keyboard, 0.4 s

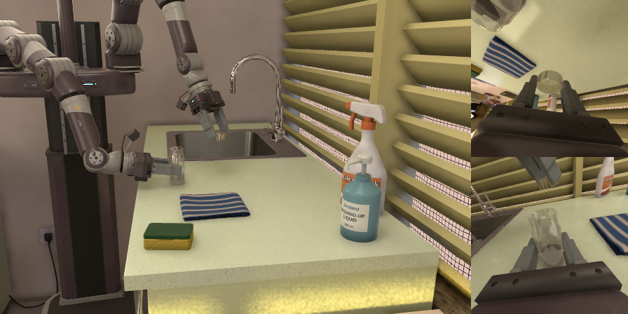R -172 353 1215, 95 17 27, 27 1 -96, 47. L -47 254 1234, 38 86 -34, 67 0 75, 48. Camera 1315, 0 26 97, 100 0 0

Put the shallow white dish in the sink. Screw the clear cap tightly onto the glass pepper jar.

R> x8 L> a78 f1 s12 k3 e9 l2 x3
